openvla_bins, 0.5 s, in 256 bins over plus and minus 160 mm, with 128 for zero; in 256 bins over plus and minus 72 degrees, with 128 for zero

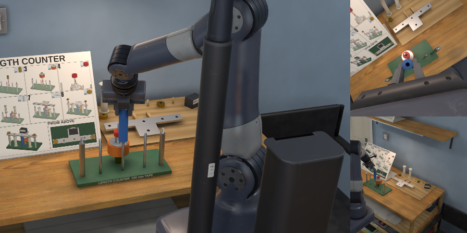R -141 -16 1606, -8 52 85, 100 3 8, 25. Base. Camera 1805, 6 -89 -46

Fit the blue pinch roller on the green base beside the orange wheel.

124 185 157 128 128 128 1 128 128 128
